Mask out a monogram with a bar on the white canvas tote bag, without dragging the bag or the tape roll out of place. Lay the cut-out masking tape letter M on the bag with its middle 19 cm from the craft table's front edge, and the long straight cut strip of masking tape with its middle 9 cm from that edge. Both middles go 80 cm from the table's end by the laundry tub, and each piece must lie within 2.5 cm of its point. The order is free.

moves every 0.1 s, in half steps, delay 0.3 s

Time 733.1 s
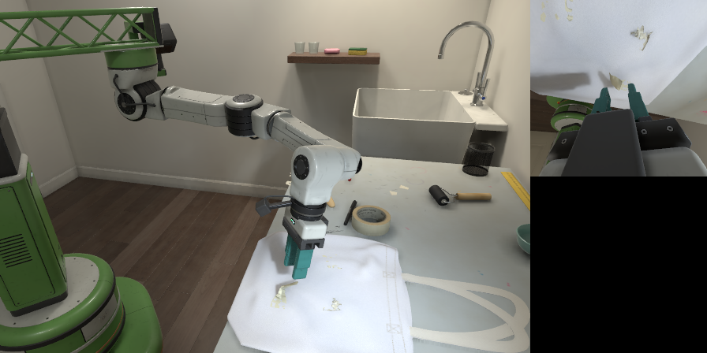C526 R511628391481598490531497405034e485567470

R499522498501500504500
R500516500
hold
hold
R500500500500500500466
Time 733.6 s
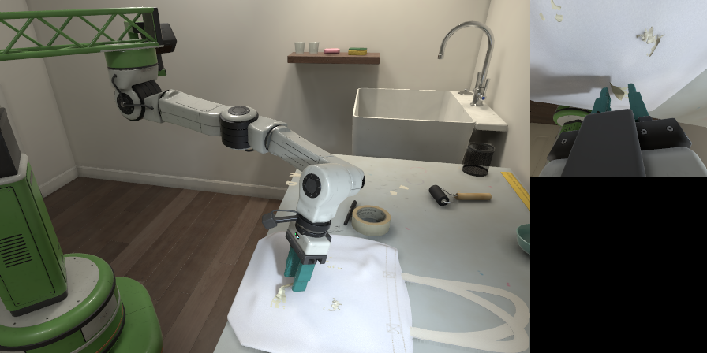C526 R511635391475597492531500405034e481573466

hold
hold
hold
hold
hold
hold
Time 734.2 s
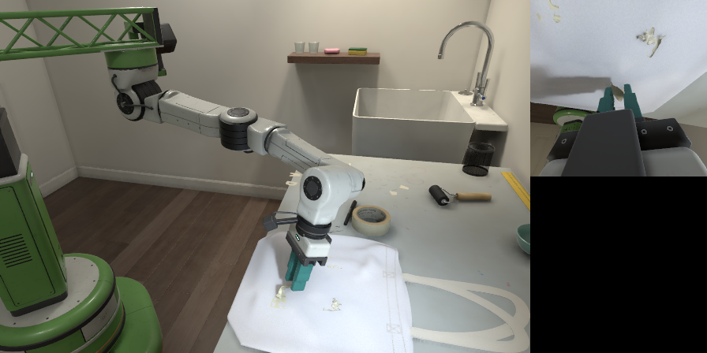C526 R511636391475597492531500405016e481573465

hold
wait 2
R498494504502500496500
R495490506503498490500
R491486512505494486500e524468537
R488486514507492482500e524464535
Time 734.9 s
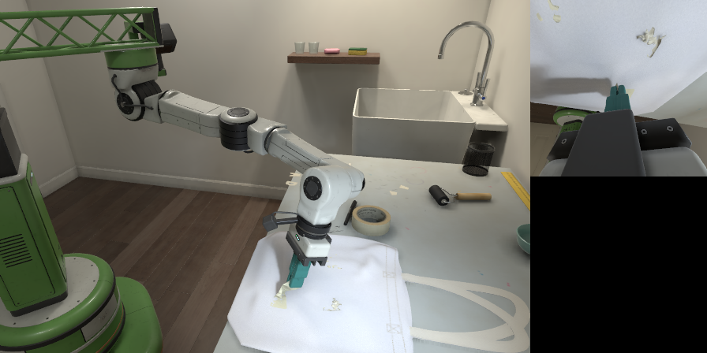C526 R511636391476597492531500405001e482573466

R485488517507490482500
R482494519506490485500
R485496517506492488500
R489498511504494492500
R494498505
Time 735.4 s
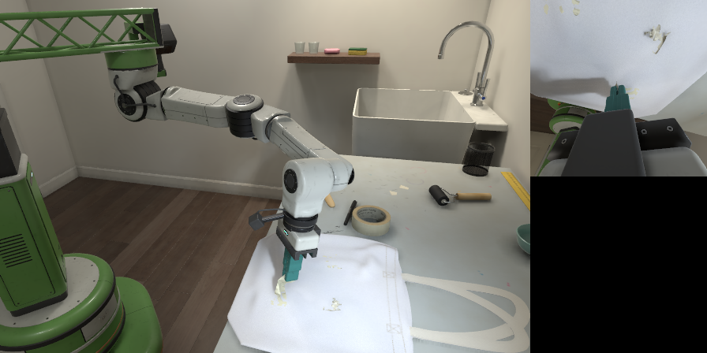C526 R508633395490599496537500407001e487565476

hold
hold
hold
R498502504496496495500
R496506508493492490500
R498508514486490485500
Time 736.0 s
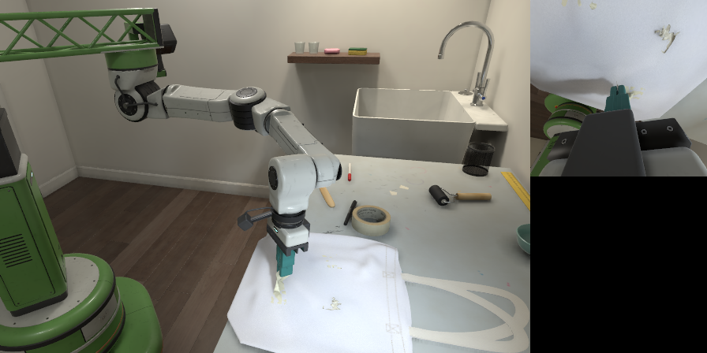C526 R506633397495600498540500408001e488563477

R495510516482488483500
R495514519486486488500
R495520516494486495500
R495524514504488502500
R497522512513490507500
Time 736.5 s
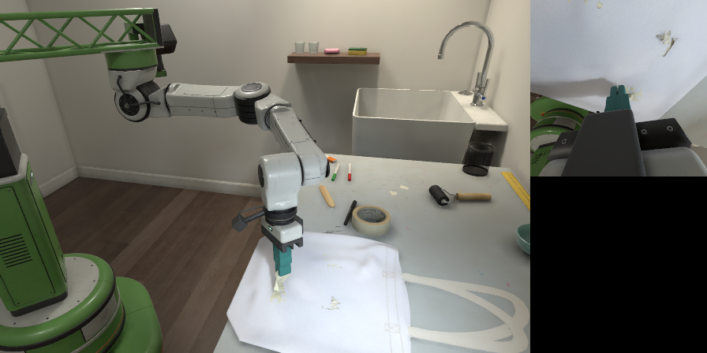C526 R505635400506599487547486413001e492561489

R499516508516494511500
R500512507513496507500
R500508503508496504500
hold
R500500500
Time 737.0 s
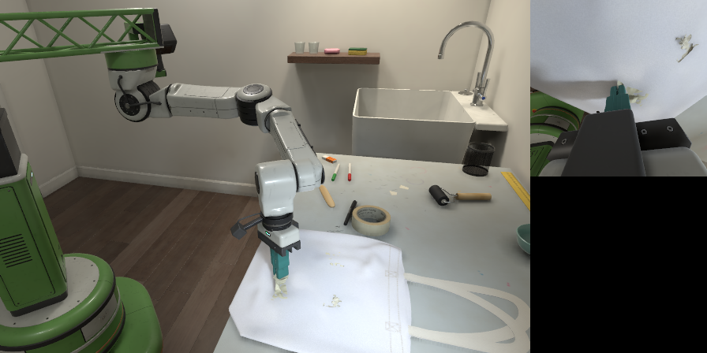C526 R505640403503600495555494416001e492565486

hold
hold
R500500500500506500500e502494499
R498500501500514500500e502496499
R497500502500522500500
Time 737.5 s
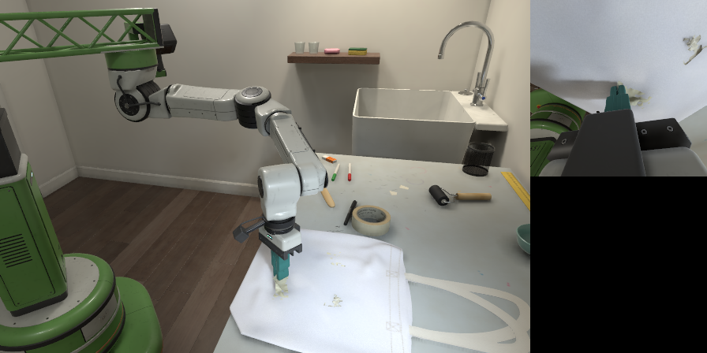C526 R505641403502600497556496417001e491565485

R496502505500526500500
R498500504500528500500
R498500504501530502500
R497502502501524502500
R497502502500518500500
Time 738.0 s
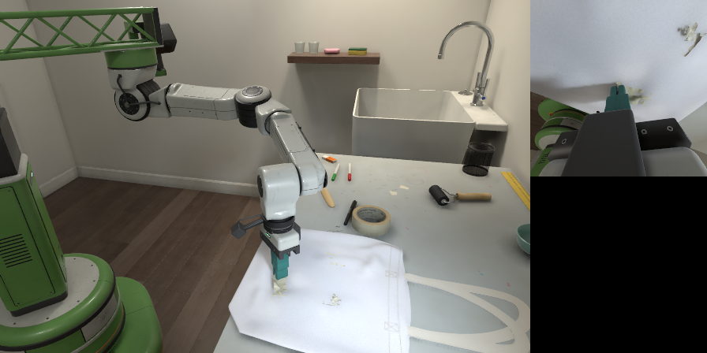C526 R504641404502600497539496408001e492565486

R498500501
hold
hold
hold
R500500497500498500500
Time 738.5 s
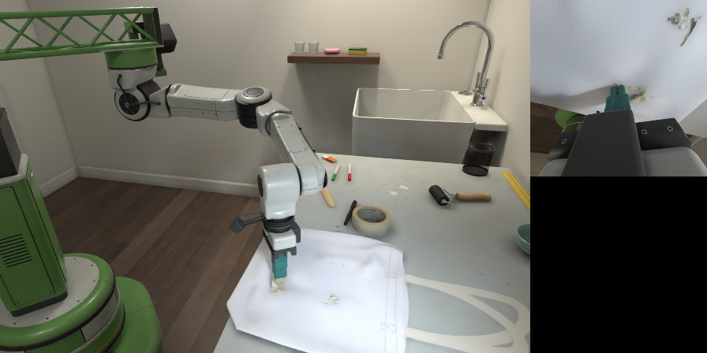C526 R504641404501600497526497404001e492565486

R501500494503492500500
R501502492504486502500e494494479
R501502489504484502500
R503500488504482502500
R503502488504480502500
R501502489504482502500
R501500489504482502500
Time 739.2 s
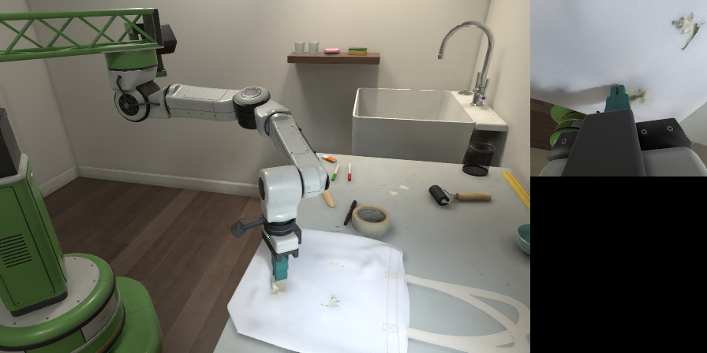C526 R504641402500600499536499407001e490565482

R501502489503484500500
R501502492503488500500
hold
hold
hold
